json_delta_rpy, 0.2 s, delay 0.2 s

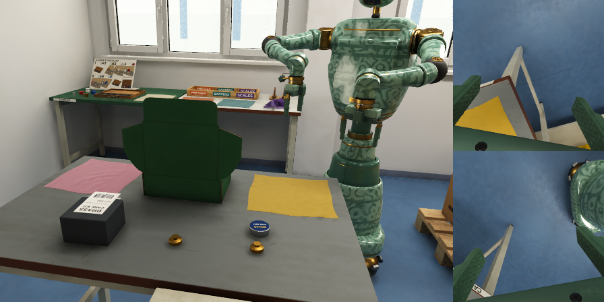R 469 -155 960, 0 0 -100, -100 -2 0, 110. L 586 189 929, 0 0 -100, 2 100 0, 110. Base. Camera 1779 582 1296, -71 -61 -34, -66 75 2

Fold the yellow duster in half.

{"base": {"forward": 14.6, "left": -12.9, "turn_left": 1.4}}
